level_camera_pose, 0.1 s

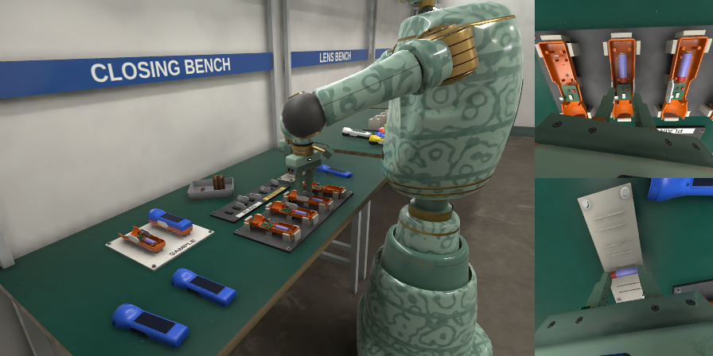R 84 424 1220, 0 100 -1, 81 0 -58, 45. L 96 397 942, 1 100 1, -77 1 -64, 31. Base. Camera 452, -2 35 94, 100 5 0
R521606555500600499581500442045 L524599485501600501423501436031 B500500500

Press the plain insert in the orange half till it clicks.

R521606555500600499581500442037 L524600485501600500423501436031
